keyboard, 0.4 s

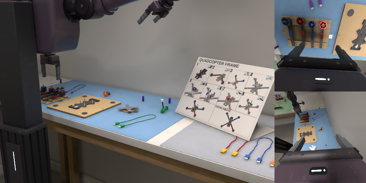R 53 52 1500, -57 63 53, 66 -2 75, 110. L -485 358 1638, -1 100 0, 81 0 -58, 110. Base. Camera 494, 0 26 96, 100 1 0

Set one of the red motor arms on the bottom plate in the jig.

L> f29 x40
